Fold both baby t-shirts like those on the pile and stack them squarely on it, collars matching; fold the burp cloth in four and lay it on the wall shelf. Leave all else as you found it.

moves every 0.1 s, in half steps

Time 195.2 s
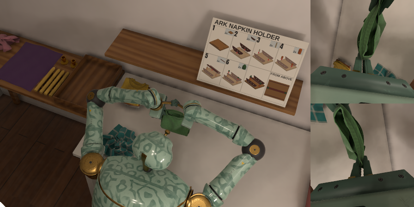C552 R533858510501589545541459582008e595822446 L505858522530589534473542413005e427837523

B500555502
B500560502
B500564502
B500566502
B500567501
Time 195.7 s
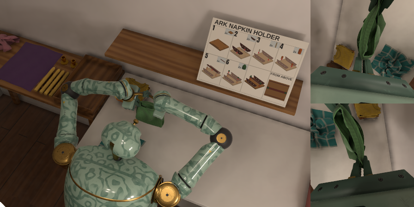C552 R500858524501589545540459582008e564822460 L472858535530589534473542413005e396837535

B500566502
B500564502
B500560502
R500500498502500500500 B500555502
B500548501
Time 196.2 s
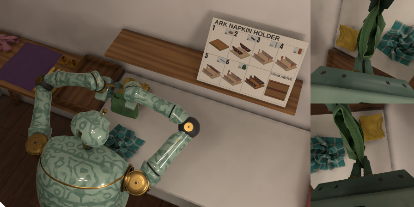C552 R469858536501589545539458582008e532822473 L441858547530589534474542413005e364837547

B500541501
B500533501
B500523501
B500513500
R505498497
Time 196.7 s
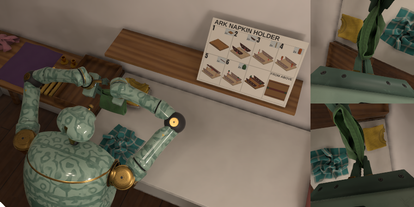C552 R456858541501589545539458582008e517822479 L428858552530589534474542413005e349837553

hold
R500498498
hold
hold
hold
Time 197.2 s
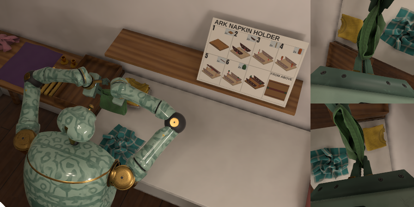C552 R457858541500589545539458582008e517822479 L429858552530589534474542413005e348837553

hold
R505500505502502500500 L504500507
R511504513502504499500 L508502516502502499500
R519506525505504497500 L516506527507502498500
R521508534507502498500 L523508534509500496500
